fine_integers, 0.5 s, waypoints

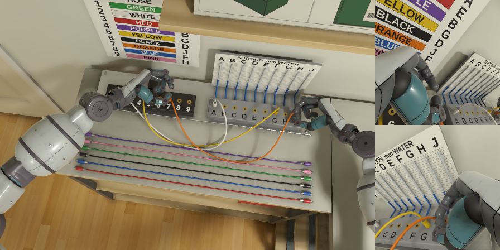R 945 -291 77, -1 84 -54, 100 1 1, 0, tips 22 49 134, 28 66 136, 9 56 78. L 932 123 139, 1 -91 -41, -100 -1 1, 3, tips 24 -41 133, 27 -75 136, 8 -54 93. Base. Camera 478 -10 1094, 34 6 -94, 16 -99 -1
94453,-29127,7651,-16039,-16327,-8797,0,2244,4920,13444,2754,6602,13603,882,5606,7848,93216,12338,13867,15287,-15026,9786,290,2393,-4144,13309,2662,-7518,13553,849,-5431,9250,0,0,0

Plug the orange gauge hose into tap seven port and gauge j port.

95306,-30608,7651,-15036,-15208,-9780,0,2765,7226,11944,3186,4493,12199,886,5630,7794,93309,12249,13774,15317,-15045,9762,277,2419,-4109,13369,2662,-7504,13555,847,-5437,9223,6,-8,-3
